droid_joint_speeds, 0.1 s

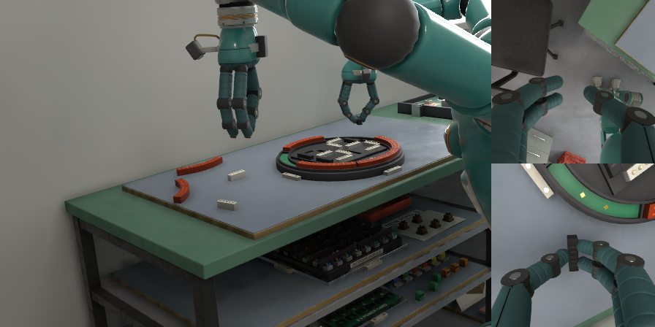R joints 102 112 -72 117 104 -79 4, 431 -409 79, 7 3 -100, 89 45 7, 6, tips 0 -12 145, 12 12 146, -12 11 147. L joints 150 95 -95 105 -66 106 -49, 450 345 239, 1 5 -100, 0 -100 -5, 24, tips 0 21 145, 12 -20 146, -12 -20 146. Torso joints 354. Base. Camera 85 1278 463, 35 -89 -27, -94 -34 -9

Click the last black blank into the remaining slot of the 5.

[0.09, -0.30, 0.22, 0.44, -0.05, -0.12, 0.16, 1.00, 0.000, 0.000, 0.000, 0.000, 0.000, 0.000, 0.000, 0.000, 0.000, 0.00, 0.00, 0.00, 0.00, 0.00, 0.00, 0.00, 0.81, 0.000, 0.000, 0.000, 0.000, 0.000, 0.000, 0.000, 0.000, 0.000, 0.000, 0.000, 0.000, 0.00]
